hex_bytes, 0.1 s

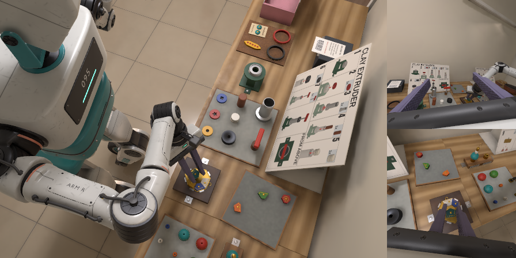R 15 951 270, 32 86 -39, -77 0 -64, 28. L -80 621 709, 68 7 -73, -67 -33 -66, 128. Base. Camera 1011, 0 91 41, 100 -1 0

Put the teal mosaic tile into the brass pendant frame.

7E181680178A7FF8D2D2D800800800800800800000800800800
